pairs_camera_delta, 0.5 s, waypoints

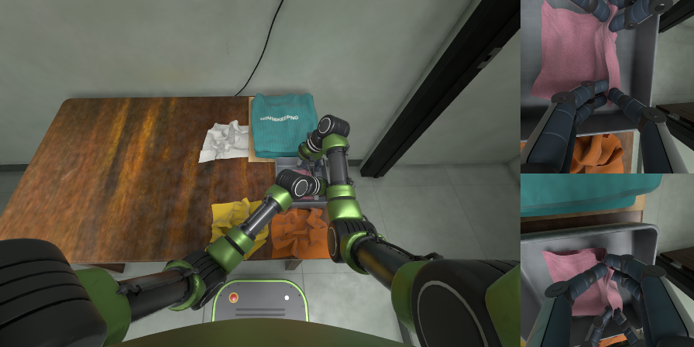R 198 -20 940, 18 50 85, 98 -11 -15, 0, tips 0 -8 143, 12 6 144, -12 7 145. L 200 66 888, 17 18 97, 98 -5 -17, 0, tips 0 10 147, 12 -7 147, -12 -6 147. Base. Head 0 60. Camera 859, 0 -50 -87

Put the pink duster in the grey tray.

R: position x=+11 y=+10 z=+18 rotation rx=-0.6 ry=+0.7 rz=-0.4 grip=+1 thumb thumb_x=+0 thumb_y=+7 thumb_z=-3 index index_x=+0 index_y=-6 index_z=-3 middle middle_x=+0 middle_y=-8 middle_z=-4 | L: position x=+11 y=+10 z=+17 rotation rx=-0.8 ry=+0.8 rz=-0.3 thumb thumb_x=+0 thumb_y=-16 thumb_z=-7 index index_x=+0 index_y=+12 index_z=-5 middle middle_x=+0 middle_y=+12 middle_z=-5 | base forward=+0 left=+0 turn_left=+0.0 | head pan=+0.2 tilt=+0.0
